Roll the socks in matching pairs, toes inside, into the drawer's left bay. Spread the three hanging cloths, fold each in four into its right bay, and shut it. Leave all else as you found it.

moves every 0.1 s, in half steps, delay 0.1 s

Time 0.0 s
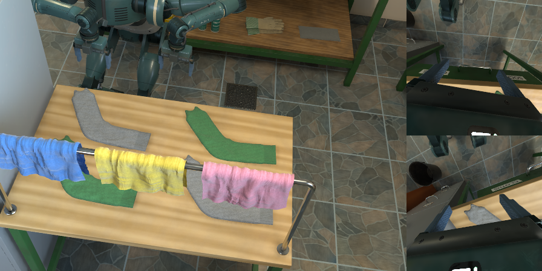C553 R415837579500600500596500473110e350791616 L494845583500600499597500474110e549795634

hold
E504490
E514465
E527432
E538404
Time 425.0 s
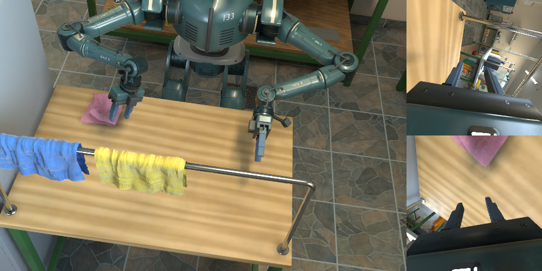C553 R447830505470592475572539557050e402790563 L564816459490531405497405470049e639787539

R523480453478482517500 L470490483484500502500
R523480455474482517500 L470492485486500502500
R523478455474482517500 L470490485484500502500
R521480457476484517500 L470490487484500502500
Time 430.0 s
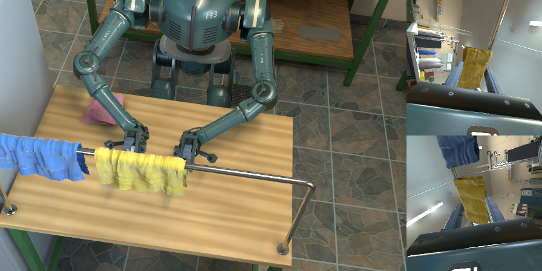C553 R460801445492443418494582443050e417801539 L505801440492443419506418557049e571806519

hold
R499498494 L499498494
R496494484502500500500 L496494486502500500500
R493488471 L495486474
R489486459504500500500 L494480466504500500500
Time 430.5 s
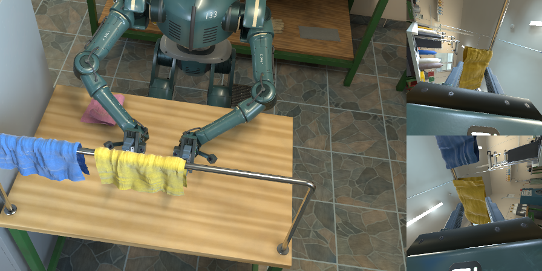C553 R460801444492443418494582443050e417801539 L505800439491443418506418557049e570805518

R487484453 L492480461
R487482451504500500500 L491478459504500500500
R487484453504502500500 L491478459504500498500
R489486457504502500500 L494480460504500500500
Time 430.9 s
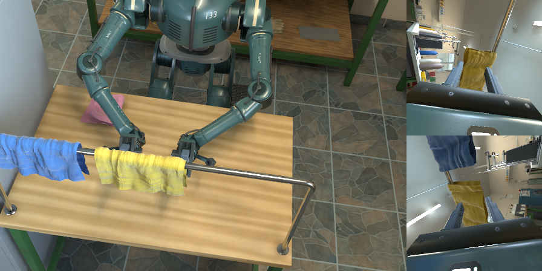C553 R457797434491445417494583445050e421800537 L503796431491445417506417555049e566803518

R492488467504500500500 L495486470504500500500
R494492479 L496492482
R497496490 L497496492
hold
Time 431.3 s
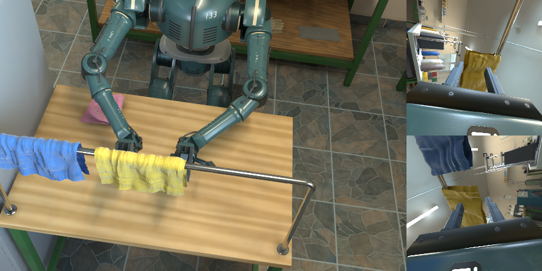C553 R455795427491447416494585447050e425799535 L502793425491447416506415553049e562801517

hold
hold
R499500494 L499500494
R499500488 L499500488
R500500480 L498498478
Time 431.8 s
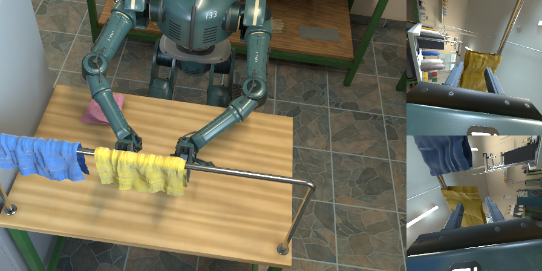C553 R455795426491447416494585447050e425799534 L502793424491447416506415553049e561801517

R499500474 L495496472
R499498472 L495494470
R499496474 L495494472502502500500
R500494482 L498490480
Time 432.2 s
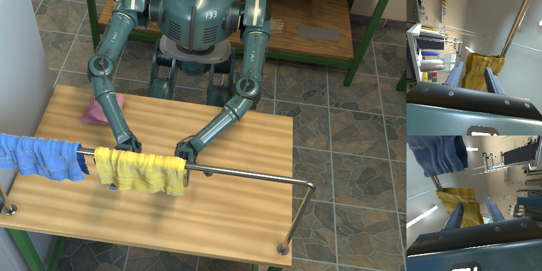C553 R455794421491447416494585447050e431799533 L501792419491447416506415553049e555801518

R499492490 L501488488
R499484494 L499484494
R500478496 L500480496
R500480498 L500480498
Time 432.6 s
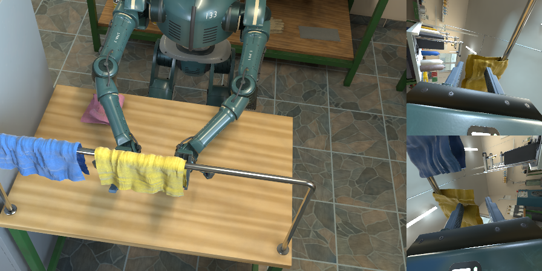C553 R455792419491447416494585447050e434799532 L501790415490447416506415552049e552800518

R498488500e494484501 L500486500
R498494500 L500494500
hold
hold
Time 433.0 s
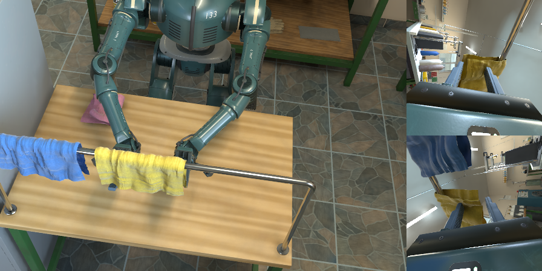C553 R455789418491447416494585447050e433796531 L501787415490447415506415552049e553798518

hold
R502500500502500500493 L500500500500500500494
hold
R500498500500500500500
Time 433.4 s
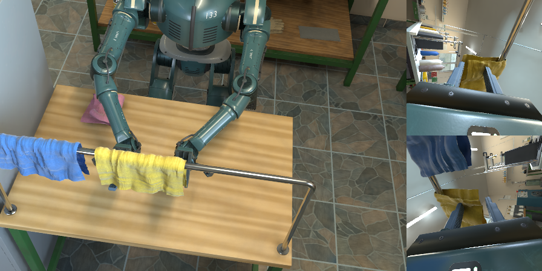C553 R455789418491447415494585448046e433796531 L501787415490447415506415552043e553798518

hold
R500500500500500500493 L500500500500500500492
R500500498 L500498498
hold
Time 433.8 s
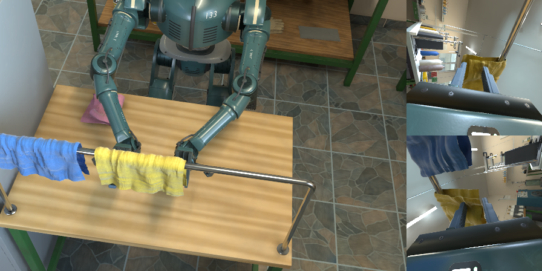C553 R455789418491447415494585448036e433796531 L501787415490447415506415552035e553798518

hold
hold
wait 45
R500500500500500500491 L500500500500500500493
hold
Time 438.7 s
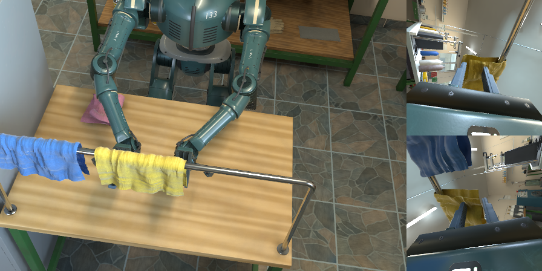C553 R455789418491447415494585448036e433796531 L501786415490447415506415552035e553798518

hold
hold
hold
hold
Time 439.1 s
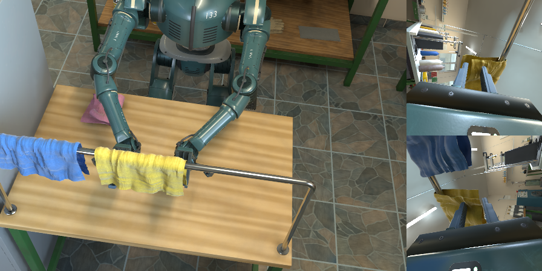C553 R455789418491447415494585448035e433796531 L501786415490447415506415552028e553798518

hold
hold
R500500500500500500494 L500500500500500500492
R500498500
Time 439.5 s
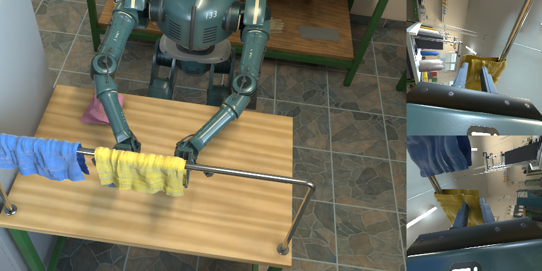C553 R455789418491447415494585448027e433796531 L501786415490447415506415552028e553798518

hold
hold
R500500498500500500492 L500498498500500500494
hold
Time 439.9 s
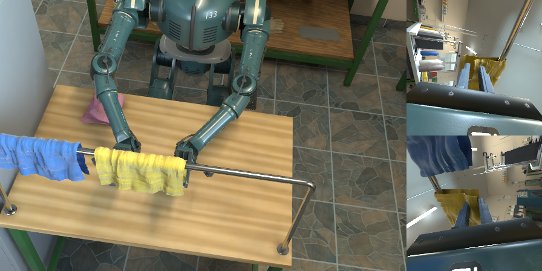C553 R455789418491447415494585448021e433796531 L501786415490447415506415552020e553798518

hold
hold
R500500500500500500495 L500500500500500500494
hold
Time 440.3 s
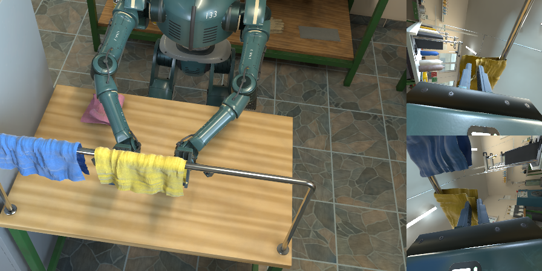C553 R455789418491447415494585448013e434796531 L501786415490447415506415552014e552798518

R500498500500500500494 L500500500500500500494
R500498498500500500494
R500498498500500500495 L500498498
R500500500500500500495
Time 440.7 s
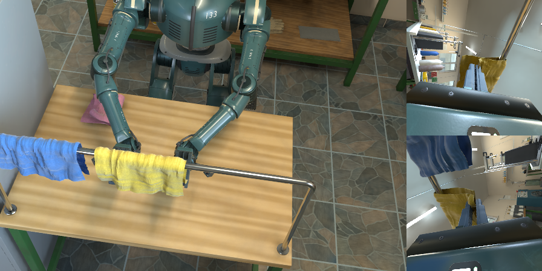C553 R455789418491447415494585448010e434796531 L501786415490447415506415552002e552798518

R500500500500500500495
hold
R500500500
hold
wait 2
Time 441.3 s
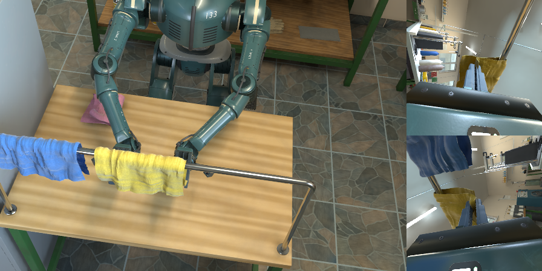C553 R455789418491447415494585448010e434796531 L501786414490447415506415552002e552798518

R500498504 L500500504
R501498510 L501500508
R502496516504500500500 L504498516504500500500
R502494522506500499500 L502496520506500499500
R503490528506500499500 L503494524506500499500e542488493
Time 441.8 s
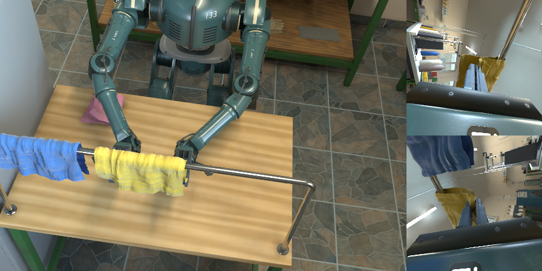C553 R455789419491448415494586449010e431795532 L501786416490448415506414551002e555798517

R503490530504500500500 L503496526504500500500e538488496
R503492528504500500500 L503496526506500497500
R505492528506500499500 L503496526506500499500
R503492528506500499500 L503496524506500499500
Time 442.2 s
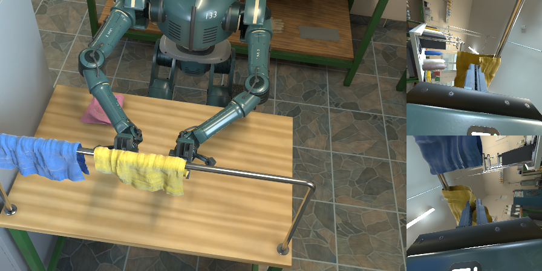C553 R456787425490452413495588452010e422793535 L502785421490452413505412548002e564796516

R503492524504500500500 L504498522504498500500
R502494518504500500500 L502498518504500500500
R501496512 L501498512
hold
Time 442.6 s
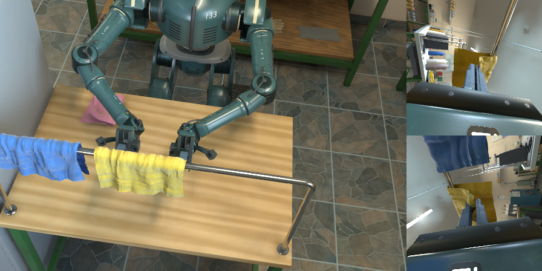C553 R456785430490455411495590456010e417791537 L502784426490455411505411544002e569795516

hold
hold
hold
hold
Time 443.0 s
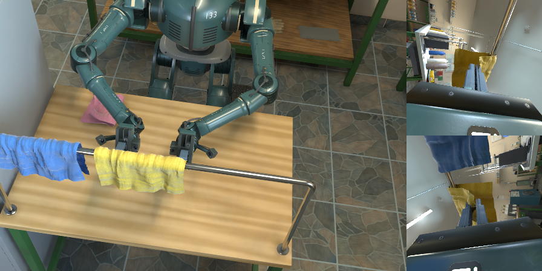C553 R456785431490456411495590456010e416791537 L503784427490456411505410544002e570795516

hold
hold
hold
hold
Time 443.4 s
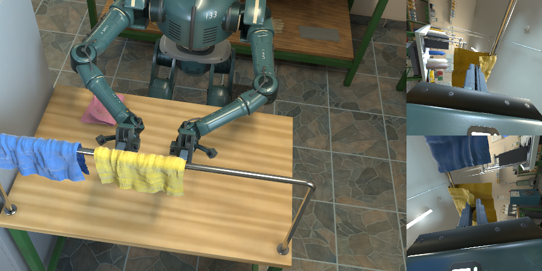C553 R456785431490456411495590456010e416791537 L503784427490456411505410544002e570795516

hold
hold
hold
hold
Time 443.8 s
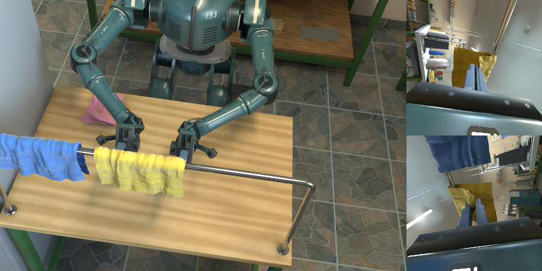C553 R456785431490456411495590456010e416791537 L502784427490456411505410544002e570795516

hold
hold
hold
hold
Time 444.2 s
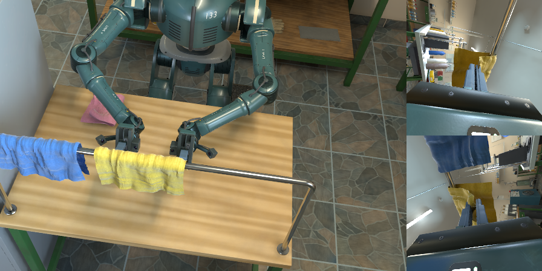C553 R456785431490456411495590456010e416791537 L502784427490456411505410544002e570795516

hold
hold
hold
hold
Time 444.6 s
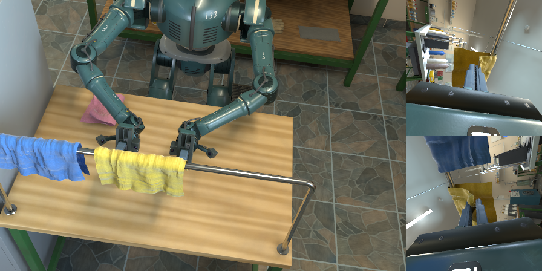C553 R456785431490456411495590456010e416791537 L502784427490456411505410544002e570795516

hold
hold
hold
hold
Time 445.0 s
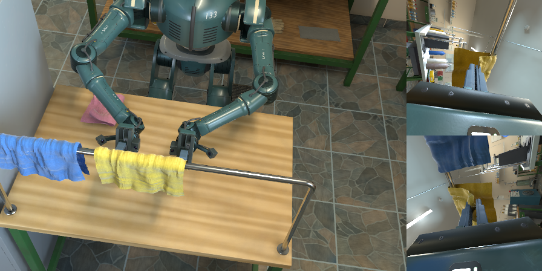C553 R456785431490456411495590456010e416791537 L502784427490456411505410544002e570795516

hold
hold
hold
R501498506502500500500 L501500506504500500500
R504496514506500499500 L501498512506500497500
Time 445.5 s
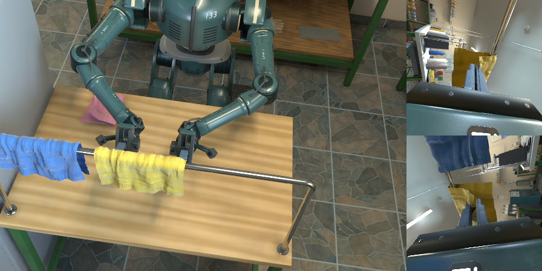C553 R456785431490456411495590456010e416791537 L502784427490456411505410544002e570795516

R503490526510500499500 L503492524510500497500
R504488534514500498500e468476518 L503490532514500498500
R504486540516500498500e466470520 L504488538516498498500
R506484540516500498500 L504488540518498498500
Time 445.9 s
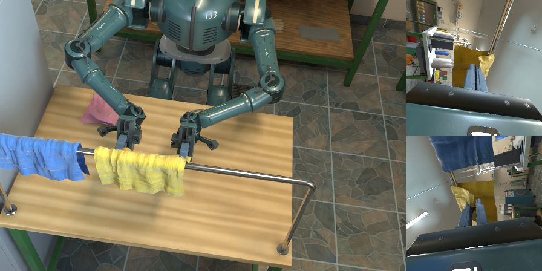C553 R457783437490463408496593464010e412788540 L503783432489463408504407537002e574793516

R504484540516500498500 L504488540518500498500
R504486540518500498500 L506488538518500498500
R506484540518500498500 L504484538516500498500e520478502
R506484540516500498500 L504484540518500496500e520472502
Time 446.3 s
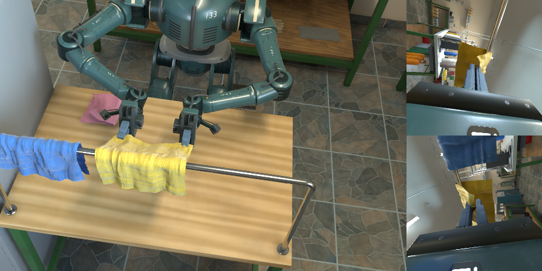C553 R458780445489476404497597476010e406783544 L504780440490475404502403524002e580790517

R504482540516500498500 L504486540518500496500
R504482540518500498500 L504484540518500498500
R504478540518500498500e486468516 L504480538518500498500
R506478538518500498500e488464515 L506478538518498498500
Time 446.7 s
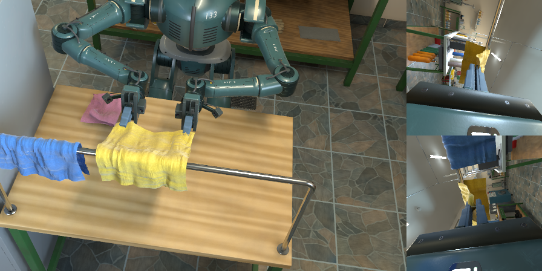C553 R459776455489490401499599490010e401776548 L505776450489490401500401510002e585784517

R506476538518500498500e490464515 L506478540518498498500
R506478540518500498500 L506478540518500498500
R504478540518500498500 L506478538518500498500
R506482540518500498500 L506480538518500498500
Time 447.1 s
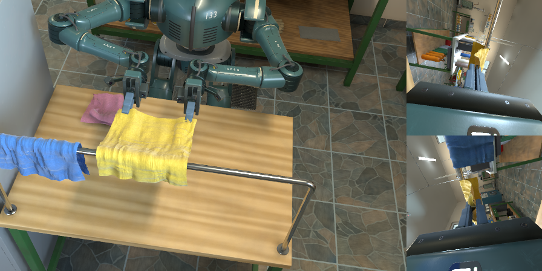C553 R460772462489501401500600501010e399771551 L506772457489501401499400499002e586780518

R506482540518500498500 L506482540520500498500
R507486542518500498500 L509486541520500498500
R509490543518500498500 L509490543518500498500
R509494543518500498500 L507494542518498498500
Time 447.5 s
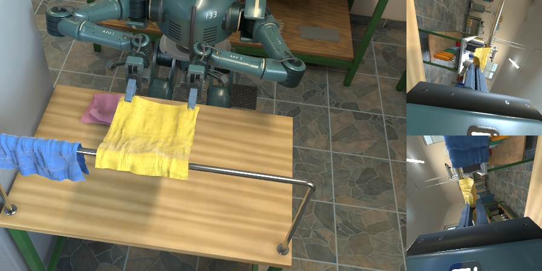C553 R461768471489514402501599514010e398766553 L508768466489515402498401485002e587776518

R509496541520500498500 L509496541520498498500e498478502
R509498543520500498500e501474510 L509498545520500496500e500478502
R511498545518500498500e503474508 L513498545518500498500e502482504
R513500547518500498500e505478506 L513500545518500498500
